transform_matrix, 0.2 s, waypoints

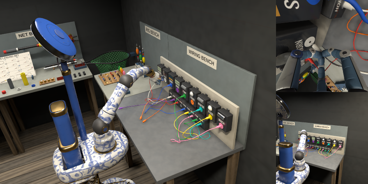R 685 392 983, 58 35 -74, -81 25 -53, 0, tips 0 -7 131, 8 2 135, -8 2 134. Base. Camera -95 -1289 1930, 28 83 -49, 92 -37 -10
matrix: 0.002 -0.814 0.581 0.685 -0.904 0.247 0.349 0.392 -0.427 -0.526 -0.735 0.983; gripper: 0.000; thumb: 0.000 -0.007 0.131; index: 0.008 0.002 0.135; middle: -0.008 0.002 0.134
base: 0.000 0.000 0.000

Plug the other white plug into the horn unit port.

matrix: -0.002 -0.813 0.583 0.677 -0.904 0.250 0.346 0.389 -0.427 -0.526 -0.735 0.983; gripper: 0.006; thumb: 0.000 0.002 0.124; index: -0.014 -0.008 0.115; middle: 0.013 -0.007 0.116
